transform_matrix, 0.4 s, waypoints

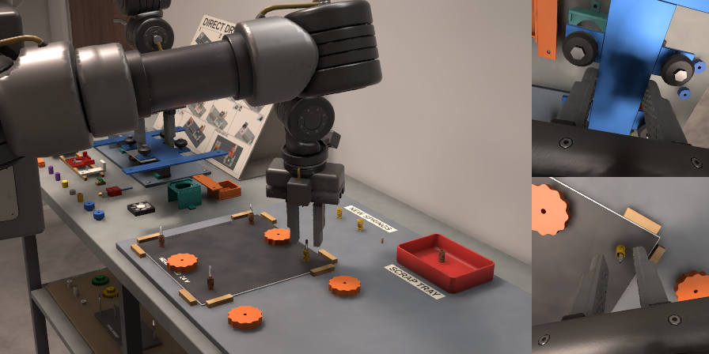R 535 -80 920, 7 8 -99, 75 -66 0, 26. L 403 276 974, 0 0 -100, -99 -13 0, 44. Camera 15 -1104 1456, 38 86 -36, 91 -41 -1
right matrix: 0.657 0.751 0.071 0.535 0.747 -0.660 0.078 -0.080 0.105 0.002 -0.994 0.920; gripper: 0.026
left matrix: 0.131 -0.991 0.001 0.403 -0.991 -0.131 -0.003 0.276 0.003 -0.001 -1.000 0.974; gripper: 0.044

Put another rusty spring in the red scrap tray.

right matrix: 0.650 0.750 0.125 0.513 0.737 -0.662 0.137 0.075 0.185 0.003 -0.983 0.933
left matrix: 0.131 -0.991 0.002 0.402 -0.991 -0.131 -0.004 0.276 0.004 -0.002 -1.000 0.976; gripper: 0.034
